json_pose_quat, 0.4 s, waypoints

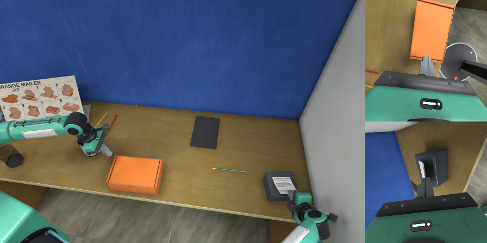R 667 -682 127, 72 32 -61, -56 -25 -79, 0. L 517 84 184, 11 -35 -93, -96 -29 0, 0. Base. Camera 106 -496 1094, 58 29 -76, 41 -91 -4
{"right": {"position": [0.667, -0.682, 0.127], "rotation": [0.368, -0.752, 0.491, -0.240], "gripper": 0.000}, "left": {"position": [0.517, 0.084, 0.184], "rotation": [0.110, 0.788, -0.586, 0.151], "gripper": 0.000}, "base": [0.000, 0.000, 0.000]}

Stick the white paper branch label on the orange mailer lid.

{"right": {"position": [0.663, -0.679, 0.206], "rotation": [0.369, -0.752, 0.491, -0.240]}, "left": {"position": [0.516, 0.084, 0.185], "rotation": [0.110, 0.788, -0.586, 0.152]}}
